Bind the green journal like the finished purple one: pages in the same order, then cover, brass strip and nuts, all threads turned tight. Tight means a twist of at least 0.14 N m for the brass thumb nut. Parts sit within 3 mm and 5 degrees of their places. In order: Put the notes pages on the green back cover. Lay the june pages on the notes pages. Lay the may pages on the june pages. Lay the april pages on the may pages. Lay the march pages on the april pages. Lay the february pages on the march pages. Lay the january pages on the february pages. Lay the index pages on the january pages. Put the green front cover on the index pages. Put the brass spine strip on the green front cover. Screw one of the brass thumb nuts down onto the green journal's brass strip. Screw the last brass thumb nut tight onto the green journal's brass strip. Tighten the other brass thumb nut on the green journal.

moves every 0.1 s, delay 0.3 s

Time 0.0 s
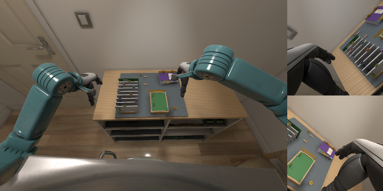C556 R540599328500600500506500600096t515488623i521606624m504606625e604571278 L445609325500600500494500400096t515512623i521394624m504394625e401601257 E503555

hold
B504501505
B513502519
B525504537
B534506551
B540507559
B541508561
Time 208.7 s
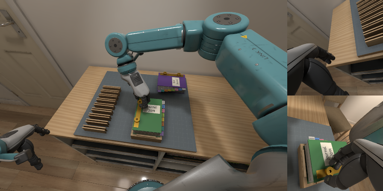C551 R495599318495600504573506432024t515527625i524566626m506567625e544537322 L414605274503600492539492408096t515512623i521394624m504394625e401603205 E477550

hold
hold
R500500500501502500500t500504500i500496500m500498501
R500501500501503500500t500506500i500494500m500496501
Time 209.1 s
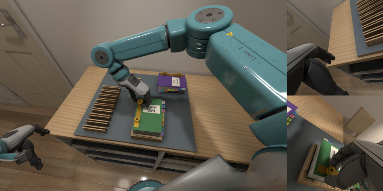C551 R495601318500600500589500455024t515527625i524566626m506567625e537534321 L414605274503600493539492408096t515512623i521394624m504394625e401603206 E477550

R501501500501504500500t500506500i500494500m500495500
R500500500500505500500t500501499i500498499m500499499
R500500499500507500500t501505498i499497498m500498498
R500500500500513500500t501510497i499495498m500496498
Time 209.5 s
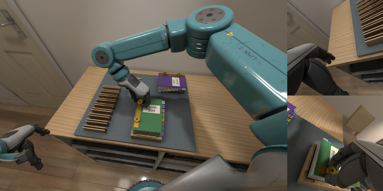C551 R495601318500600501588500452017t515531625i524562626m506563626e538534321 L414605274503600492539492408096t515512623i521394624m504394625e401603205 E477550

R500500500500531501500e513502503
R500500500500549501500t501505499i500497500m500498500
R500500500500558501500t501506498e535502505
R500500501499559501500t502507498i499496499m500497499
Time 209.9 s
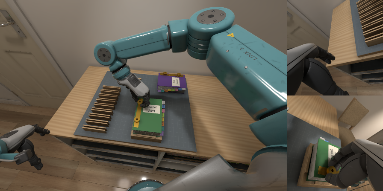C551 R495601318500600501573501431014t515533624i524561625m506562624e541535321 L415605274503600493539492408096t515512623i521394624m504394625e401603205 E477550

R500500501500559501500t502508498e548500501
R501500500500559501500i498495498
R501500500500557501500t501508498e551494494
R500500500499554501500t501510497i499494498m500496498
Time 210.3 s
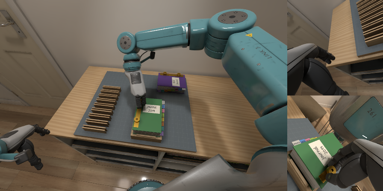C551 R495601318500600501506501400014t515533624i524561626m506562625e552536323 L414605274503600493539492408096t515512623i521394624m504394625e401603205 E477550

R500500500499549501500t502511497e539488489
R499499500500544501500i499493498m500495498
R499499500500537501500
R499500500500531501500
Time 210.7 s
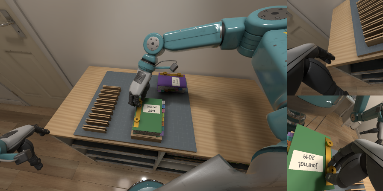C551 R496601318500600501430501428014t515533624i524561625m506562624e574534320 L415605274503600493539492408096t515512623i521394624m504394625e401603205 E477550

R499499500500526500500t502512496
R499499500499522500500e504490496
R499499500499518501500e505498497
R499499500500516501500e506501498 Le500501501
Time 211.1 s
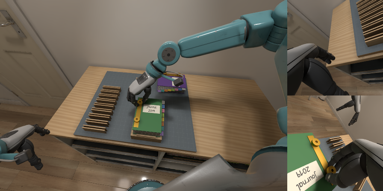C551 R495601318500600501403501477013t515533624i524561625m507561624e584526316 L414605274503600492539492408096t515512623i521394624m504394625e401603205 E477550

R499499500500513500500e504505499
R499499501500511500500
R499499501500511500500e502506500
R499499501500511500500 Le500498498
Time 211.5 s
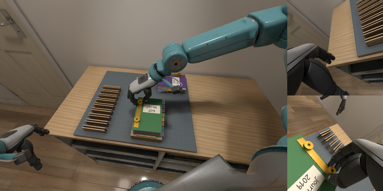C551 R495600317500600501400500499013t515532624i524560625m506561624e586525315 L415605274503600493539492408096t515512623i521394624m504394625e401603206 E477550

R500500501500511500500
R500500500500513500500
R500500500500518500500
R500500500500523500500
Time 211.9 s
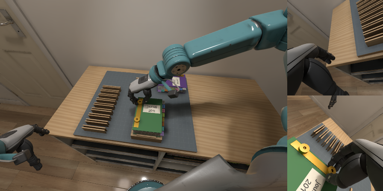C551 R495601317500600500401500514013t515532624i524560625m506561624e587527314 L415605274503600493539492408096t515512623i521394624m504394625e401604206 E477550

R499500500500528500500t504512496i498495498
R499499500500531500500
R499499500500534500500
R499499500500536500500e473502511
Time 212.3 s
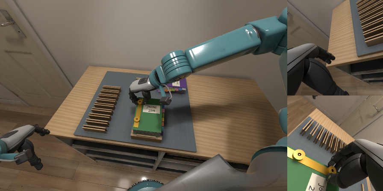C551 R495601318500600501412500547013t514533624i524560625m506561624e586531316 L414605274503600492539492408096t515512623i521394624m504394625e401603206 E477550

R499499500500539500500
R499500500500542500500e456501511
R499500500500545500500e450498509
R499499500500548500500e448499506
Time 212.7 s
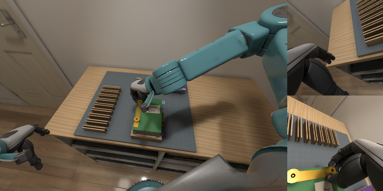C551 R495601317500600500441500581013t516533624i524561625m506561624e579532319 L414605274503600492539492408096t515512623i521394624m504394625e401603206 E477550

R499500500500550500500e448497502
R500500500500548500500e454492498
R500499500500531499500e471491497
R500499500500512499500
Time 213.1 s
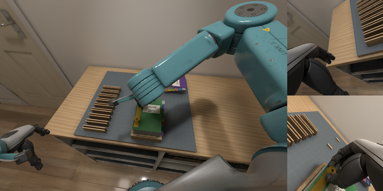C551 R495601317499600500505500600013t515533624i524561625m506561624e560533322 L414605274503600492539492408096t515512623i521394624m504394625e401603205 E477550

hold
hold
Rt502511497
hold
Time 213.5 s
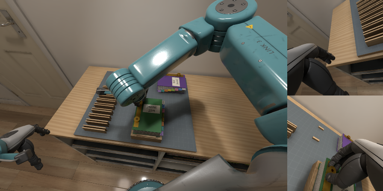C551 R495601318500600501541500591013t516533624i524561625m506561624e547531322 L414605274503600492539492408096t515512623i521394624m504394625e401603205 E477550

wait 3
R500498501500499500500t501506498i500497499m500498499
R499497501500497500500t500500499i500499500m500499500
R499497500500493500500t500499500i500501500m500501500
R499496500499487500500t500499500i500502500m500502500
R500496501494471500500t500498500i500503499m500502499e531490500
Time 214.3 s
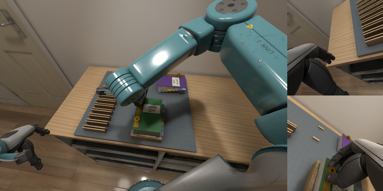C551 R495601318500600500539500592014t516532624i524561625m506561624e548530322 L414605274503600492539492408096t515512623i521394624m504394625e401603205 E477550

R500496501489454500500i500502500e550492498
R500496501488446499500m500501500e555494495
R499498502488445497500t500498501i500501501e546497493
R498499501490446495500i500501500m500502501
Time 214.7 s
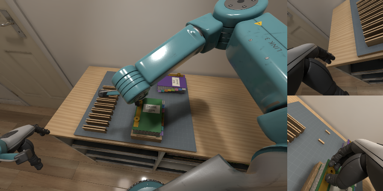C551 R495600318500600497517503598018t515531624i524563625m506564625e554528322 L415605274503600493539492408096t515512623i521394624m504394625e401603205 E477550

R498499501492447495500i500501500
R497499500494449494500
R497499499496449494500i500501500
R498499498498447494500
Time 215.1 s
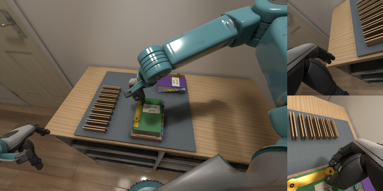C551 R495599318514598484443521579022t515528624i524565625m506565625e573527320 L414606274503600493539492408096t515512623i521394624m504394625e401603205 E477550

R499500497499445495500
R500500496500444496500e487505504
R501500497500443498500e488507504
R502500498500441500500
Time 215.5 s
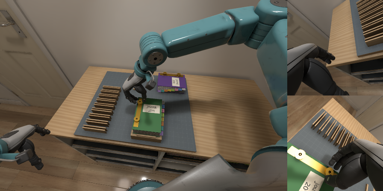C551 R495598318531595495407531517023t515528625i524566625m506566625e573528320 L414606274503600492539492408096t515512623i521394624m504394625e401603205 E477550

R504501498498441502500e489511503
R504501499496442503500e486511503
R503501500494442502500e483510503
R503501502492442501500
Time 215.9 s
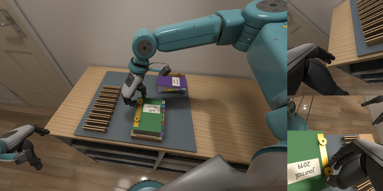C551 R495597317524594523433533434023t515528625i524566625m506566625e567533322 L415605274503600493539492408096t515512623i521394624m504394625e401603205 E477550

R502501503491443500500
R501502503490443497500e465506501
R499503503489443494500
R498505502490443492500e456493495
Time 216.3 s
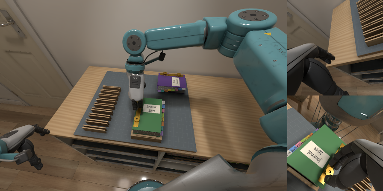C551 R495598317502597525496525403023t515528625i524566625m506566625e561536323 L415605274503600492539492408096t515512623i521394624m504394625e401603205 E477550

R498507501492447491500e457483492
R499504501496467494500e472484493
R500502501499488497500
hold
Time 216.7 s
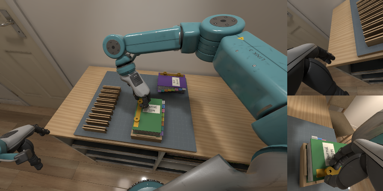C551 R495600318495600505572507431023t515528625i524566625m506566625e545538322 L415605274503600492539492408096t515512623i521394624m504394625e401603205 E477550

hold
hold
hold
hold
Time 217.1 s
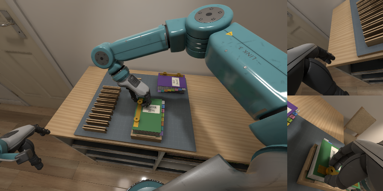C551 R495601318500600500589500455023t515528625i524566625m506566625e537534321 L414606274503600492539492408096t515512623i521394624m504394625e401603205 E477550

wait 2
R499501500500502500500t500506500i500495500m500496500
R499501500499503501500
R500501499499504501500i500495500m500496500
R500500500500505500500t500502499i500499500m500501500
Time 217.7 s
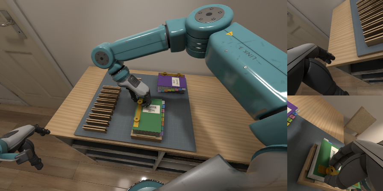C551 R495601318500600501589500454022t515529625i524565625m506565625e537534321 L414606274503600493539492408096t515512623i521394624m504394625e401603205 E477550

R500500500500507500500t500506498i499498499m500499499
R500500500500513500500t501510497i499496499m500497499
R500500500500530500500t501511497i499494498m500496499
R500500500500548500500t502507499i499495499m500498500e523504505
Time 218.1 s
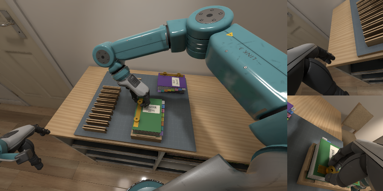C551 R495601318500600500586500449016t515532625i524563626m506563625e538535321 L414605274503600493539492408096t515512623i521394624m504394625e401603205 E477550

R501500501500557500500t502508498
R501500501499559500500t503509497m500498499e541501504
R501501500499559501500t503511496i499494498m500497498
R501500500500558501500t503512496m500496498e551496498
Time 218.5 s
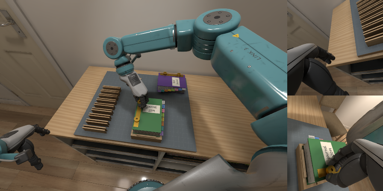C551 R495601318500600501538501408014t514533624i524562626m506561625e547536322 L415605274503600493539492408096t515512623i521394624m504394625e401603205 E477550

R501500499500556500500i499493498
R501500499500554500500t504513496e548491491
R501500499500549501500
R500500498500544501500e532486489
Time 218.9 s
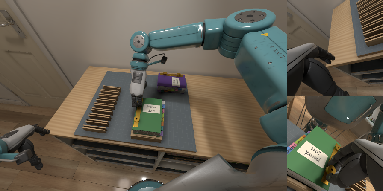C551 R495601318501600501455501411013t514533624i524562625m507560624e568535322 L414605274503600492539492408096t515512623i521394624m504394625e401603205 E477550

R500500498500537501500
R500500498500531501500
R500500498500526501500
R499500498500522500500e509492495
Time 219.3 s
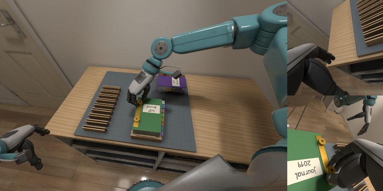C551 R495601318500600500410500457013t514533624i524562625m507560624e581530317 L414605274503600493539492408096t515512623i521394624m504394625e401603205 E477550

R499500498500518500500e507500497 Le500500501
R499500499501516500500t505513496e506501498
R499500499501513500500e504504499
R499499499501511500500
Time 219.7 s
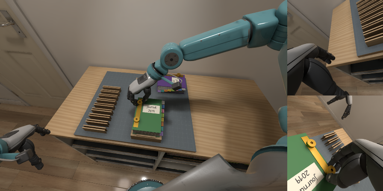C551 R495602318500600499400500491013t514533624i524561625m507560624e585527316 L414606274503600493539492408096t515512623i521394624m504394625e401603205 E477550

R499499499500510500500
R499499499500510500500
R499500499501511500500
R499500499501512500500
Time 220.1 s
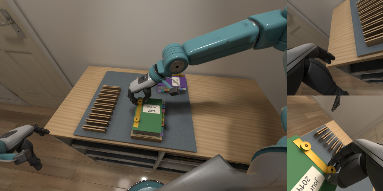C551 R495600318500600499400500508013t514533624i524561625m507560624e587527314 L415604274503600493539492408096t515512623i521394624m504394625e401603206 E477550

R498499499501512500500
R498500499501512500500
R499500499501513500500
R499500499501515500500t506513496
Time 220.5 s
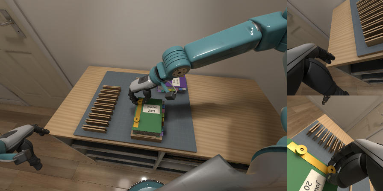C551 R495601318500600499404500527013t514533624i524561625m507560624e587528314 L415605274503600493539492408096t515512623i521394624m504394625e401603206 E477550

R498500499500521500500
R498499499500527500500e484504506
R498499499501532500500
R498500499501535500500
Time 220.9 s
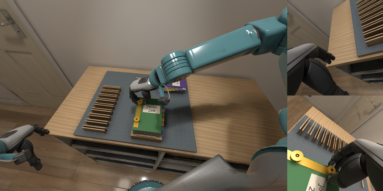C551 R496601318500600500411500546013t515533624i524561625m507560624e587530315 L415605274503600492539492408096t515512623i521394624m504394625e401603206 E477550

R498500499501538500500e462502512
R497500499501541499500
R497499499501544499500e449498510
R497499500501546500500e448499506
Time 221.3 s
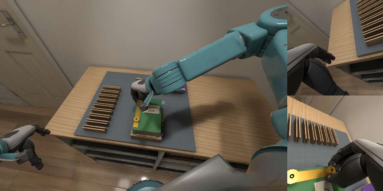C551 R495602318499600499443501582013t515532624i524562625m507560624e579533319 L414606274503600492539492408096t515512623i521394624m504394625e401603205 E477550

R497499500501549500500t511513497i498494498m499497499e450501503
R498499500501547499500t515514497i497494498m499495499e452492498
R499499500501530499500e470488497
R501500500501512499500t509512497
